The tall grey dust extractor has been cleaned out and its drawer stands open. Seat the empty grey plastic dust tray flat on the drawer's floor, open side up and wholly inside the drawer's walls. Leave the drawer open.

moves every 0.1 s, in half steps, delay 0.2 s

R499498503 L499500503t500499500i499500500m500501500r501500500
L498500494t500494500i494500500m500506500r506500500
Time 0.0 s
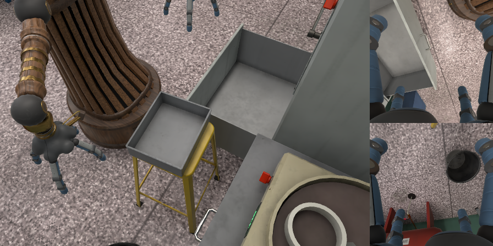C558 R402720355501600499504499400195t500390679i609500679m500609679r391500679e375648457 L508697518501600495400501508195t500610679i610500679m500390679r390500679e403632529

L498502482497498499500t500488500i488500500m500512500r512500500
L497504469496494500500t500489500i488500500m500512500r512500500
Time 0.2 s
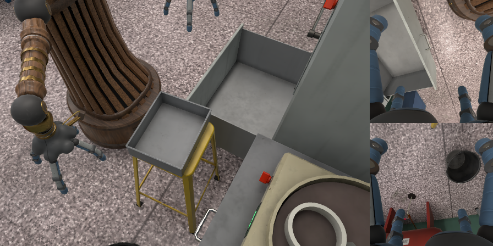C558 R402720355501600499504499400195t500390679i609500679m500609679r391500679e375648457 L508697518501600495400501508195t500610679i610500679m500390679r390500679e403632529

L495504458496494500500t500491500i489500500m500511500r511500500
L496506448494494502500t500494500i489500500m500511500r511500500
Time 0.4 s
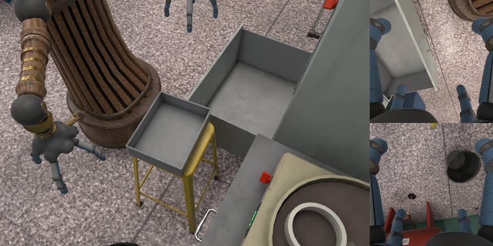C558 R402720355501600499504499400195t500390679i609500679m500609679r391500679e375648457 L507697516501600494400501508187t500604679i604500679m500396679r396500679e403632529

L494508438491492501500t500495500i489500500m500511500r511500500
L493508429491490501500t500495500i489500500m500511500r511500500e498478466
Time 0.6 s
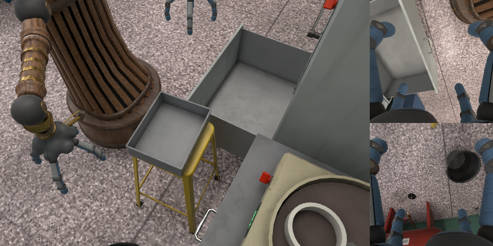C558 R402720355501600499504499400195t500390679i609500679m500609679r391500679e375648457 L507698509501600492400501505171t500596679i595500679m500405679r405500679e403631527

L494510423491488501500t500493500i489500500m500511500r511500500e498476463
L494512423491488501500t500492500i490500500m500510500r510500500e499478468
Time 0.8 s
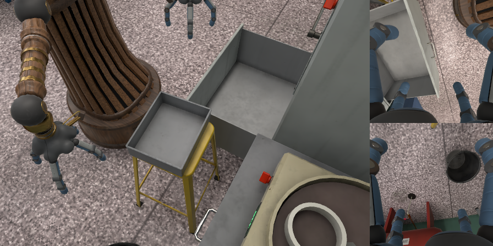C558 R402720355501600499504499400195t500390679i609500679m500609679r391500679e375648457 L506699501500599489400500501160t500592679i588500679m500412679r412500679e403630525

L493514424491490501500t500491500i496500500m500505500r505500500e500480469
L491514423490490499500t500491500i496500500m500504500r504500500e501480471
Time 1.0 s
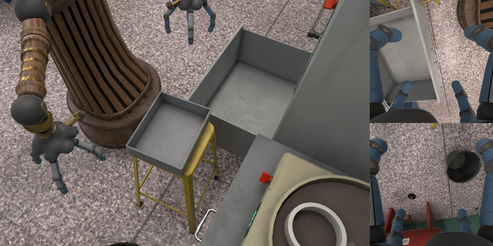C558 R402720355501600499504499400195t500390679i609500679m500609679r391500679e375648457 L506700492500599486400499496150t500588679i581500679m500419679r419500679e403627520

L494516423490490499500t500498500i499500500m500501500r501500500e502480473
L493518422490490499500t500498500i489500499m500511499r511500499
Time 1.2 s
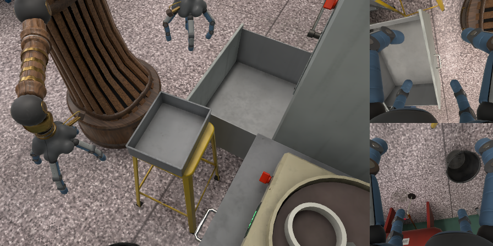C558 R402720355501600499504499400195t500390679i609500679m500609679r391500679e375648457 L505702485500599484400499493142t500584679i578500679m500422679r422500679e403624517

L493520424491488501500t500501500i499500500m500501500r501500500
L494522426489488502500t500498500i498500500m500502500r502500500
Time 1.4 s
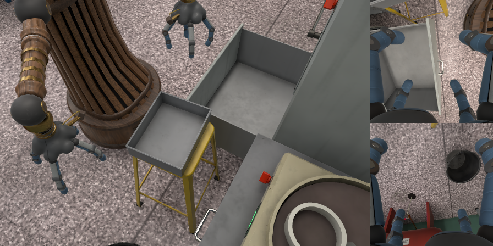C558 R402720355501600499504499400195t500390679i609500679m500609679r391500679e375648457 L504704474501598480401498488138t500580679i577500679m500423679r423500679e404622514

L494524426488490500500t500496499i504500500m500496500r496500500
L492528427490490499500t500496500
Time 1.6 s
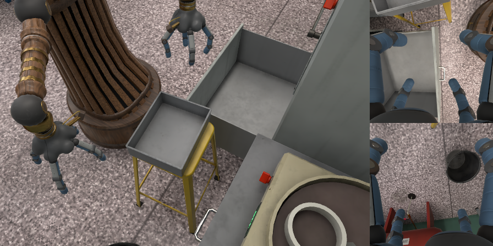C558 R402720355501600499504499400195t500390679i609500679m500609679r391500679e375648457 L504706467501598478401497485132t500580679i572500679m500428679r428500679e404620511

L493530429490490499500
L493532433490490499500
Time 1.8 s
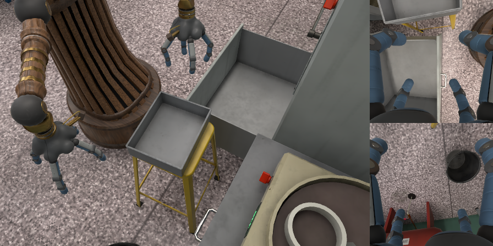C558 R402720355501600499504499400195t500390679i609500679m500609679r391500679e375648457 L503710456501596474402496480132t500578679i574500679m500426679r426500679e406618508

L493534440491490501500m500499500r499500500
L494532449491492501500
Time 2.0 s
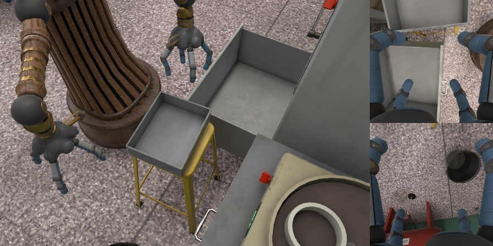C558 R402720355501600499504499400195t500390679i609500679m500609679r391500679e375648458 L503713448502596471403495476132t500576679i576500679m500425679r425500679e407617506

L496528460493494500500
L495524470494494499500
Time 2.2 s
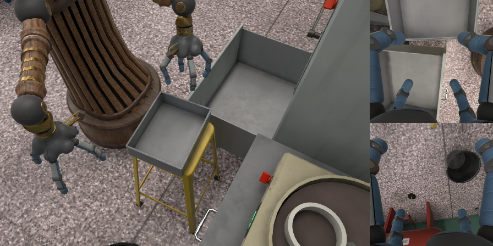C558 R402720355501600499504499400195t500390679i609500679m500609679r391500679e375648458 L502717441503595468404494473132t500576679i576500679m500424679r424500679e410616504

L496518479494496499500
L497510488
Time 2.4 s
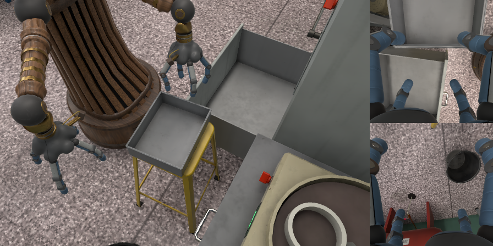C558 R402720355501600499504499400195t500390679i609500679m500609679r391500679e375648458 L502720436503594467405493470132t500576679i576500679m500424679r424500679e412615503

L499502498498498501500
hold
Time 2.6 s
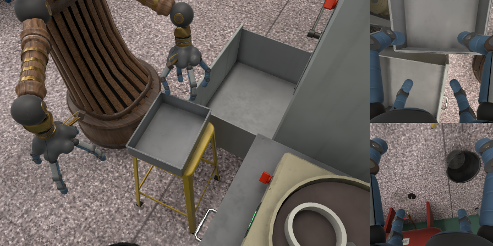C558 R402720355501600499504499400195t500390679i609500679m500609679r391500679e375648458 L501722434504594465405493469132t500576679i576500679m500424679r424500679e413615503

hold
hold
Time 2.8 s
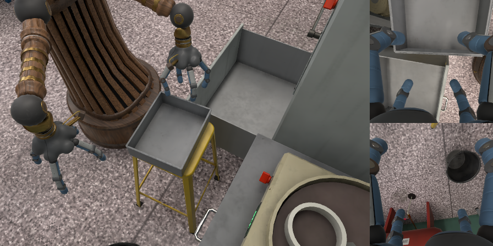C558 R402720355501600499504499400195t500390679i609500679m500609679r391500679e375648458 L501723434504594465405492468132t500576679i576500679m500424679r424500679e413615503

hold
hold
L500498504
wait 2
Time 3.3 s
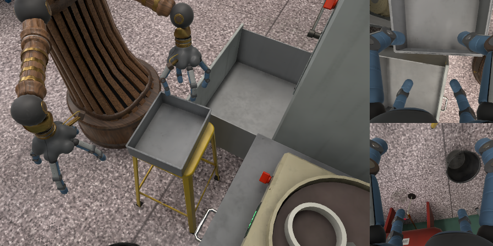C558 R402720355501600499504499400195t500390679i609500679m500609679r391500679e375648458 L501723434504594465405492469132t500576679i576500679m500424679r424500679e413615503

Li499500500m500501500r501500500
L496508498t500495500i495500500m500505500r505500500
L494520494
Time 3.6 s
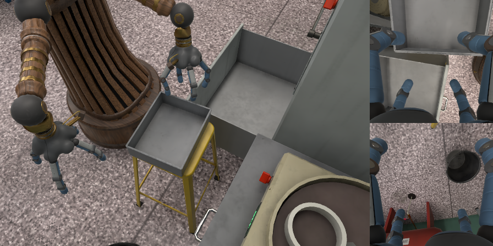C558 R402720355501600499504499400195t500390679i609500679m500609679r391500679e375648458 L502722434504594465405492469132t500576679i576500679m500424679r424500679e413615503

L495528492i495500500m500505500r505500500
L494534490t500495500i495500500m500505500r505500500
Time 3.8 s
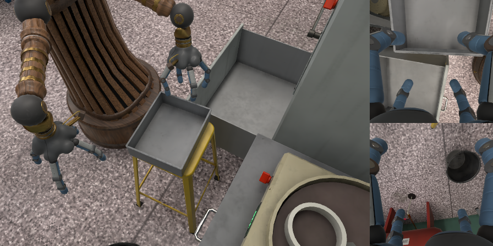C558 R402720355501600499504499400195t500390679i609500679m500609679r391500679e375648458 L501723433504594465405492469131t500576679i575500679m500425679r425500679e414616503

L495542492499502498500t500495500i495500500m500505500r505500500
L495548496t500495500i495500500m500505500r505500500
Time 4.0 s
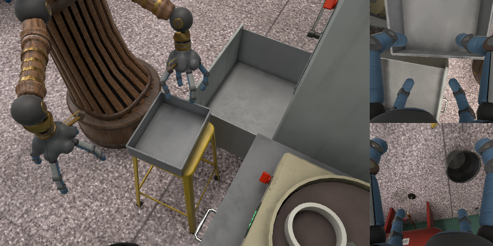C558 R402720355501600499504499400195t500390679i609500679m500609679r391500679e375648458 L501727432504594465405492469124t500572679i571500679m500428679r428500679e415616503

L498548501t500495500i495500500m500505500r505500500
L499542503t500495500i495500500m500505500r505500500
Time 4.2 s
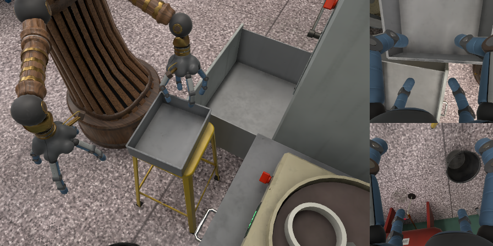C558 R402720355501600499504499400195t500390679i609500679m500609679r391500679e375648458 L500732431504594465405493469118t500569679i569500679m500431679r431500679e418617503

L501532502t500495500i495500500m500505500r505500500e530526526
L503522501t500495500i495500500m500505500r505500500e528550556
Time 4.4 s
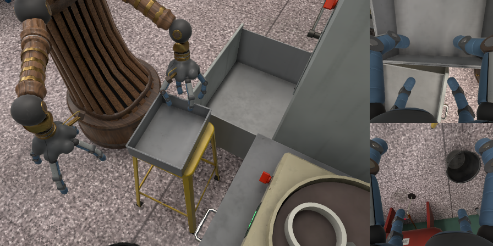C558 R402720355501600499504499400195t500390679i609500679m500609679r391500679e375648458 L500738431504594465405493470113t500566679i566500679m500434679r434500679e421619504

L499514506t500495500i495500500m500505500r505500500e521546553
L494506506t500494500i495500500m500505500r505500500
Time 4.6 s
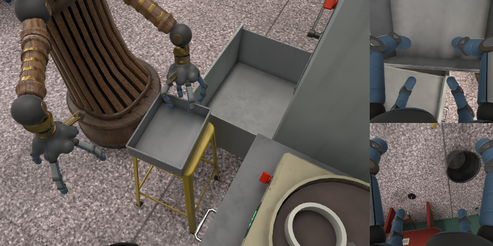C558 R402720355501600499504499400195t500390679i609500679m500609679r391500679e375648458 L500741430504594465405493469107t500563679i563500679m500437679r437500679e424621507

Lt500494500i495500500m500505500r505500500
Lt500494500i495500500m500505500r505500500
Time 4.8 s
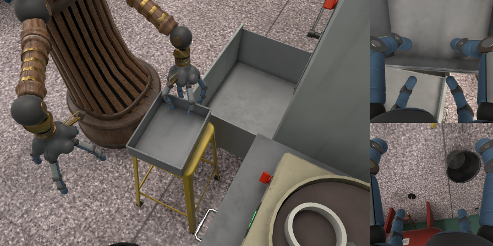C558 R402720355501600499504499400195t500390679i609500679m500609679r391500679e375648458 L500744431504594466405493469101t500560679i560500679m500439679r439500679e426627513

Lt500494500i495500500m500505500r505500500
Lt500494500i495500500m500505500r505500500
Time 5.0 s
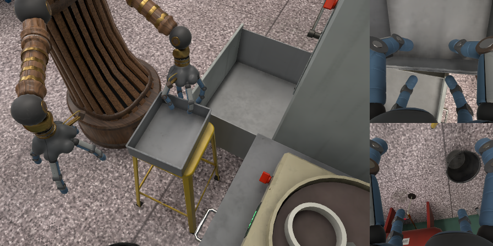C558 R402720355501600499504499400195t500390679i609500679m500609679r391500679e375648458 L500744431504594465405493469094t500556679i558500679m500442679r442500679e426627514

Lt500494500i495500500m500505500r505500500
Lt500494500i495500500m500505500r505500500
